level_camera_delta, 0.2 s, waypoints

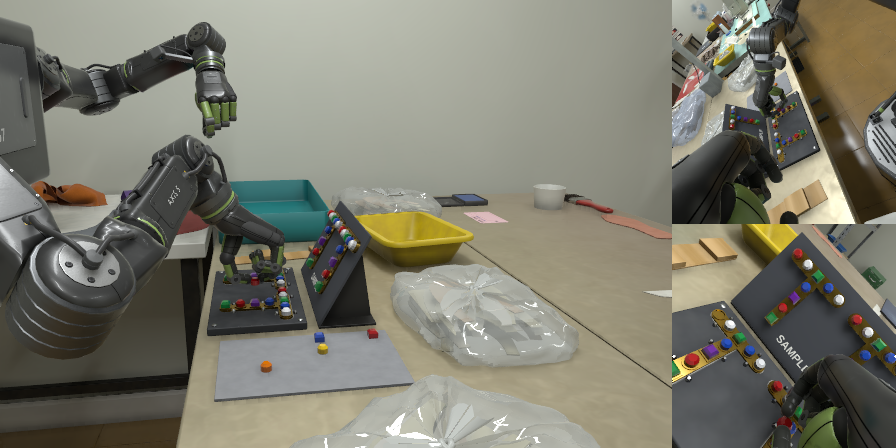R -125 297 827, -1 100 0, 88 1 48, 2, tips 18 33 106, 18 58 108, 7 43 69, -10 40 62, -21 39 56. L -258 101 1159, 0 100 0, -32 -1 95, 17, tips 17 -25 106, 17 -70 108, 6 -44 74, -10 -40 66, -21 -39 59. Base. Camera 1098, 0 23 97, 100 0 0

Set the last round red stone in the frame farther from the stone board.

R488503551500500500498t500500499i500498499m500500501r500500500l500500501 L500500500500500500501i500500500m500500500r500500500l500499499 B500500500
